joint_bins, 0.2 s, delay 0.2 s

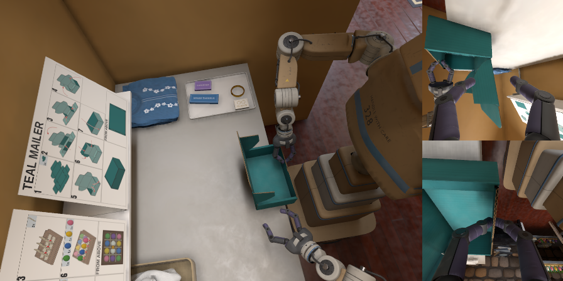R joints 90 21 -102 102 -54 1 -11, 367 -42 872, -1 42 -91, -100 -2 0, 0, tips 0 -6 145, 0 9 146. L joints 70 64 -80 104 -27 13 -22, 481 204 963, 42 -76 -50, 87 49 0, 65, tips 0 41 146, 0 -40 147. Torso joints 492. Base. Camera 648 360 1942, 1 -46 -89, -99 14 -9

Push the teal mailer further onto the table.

129 126 128 116 128 135 120 0 128 128 128 128 128 128 128 128 128 128 128 128 128 131 128 128 128 128 128 128 128 128 128 128
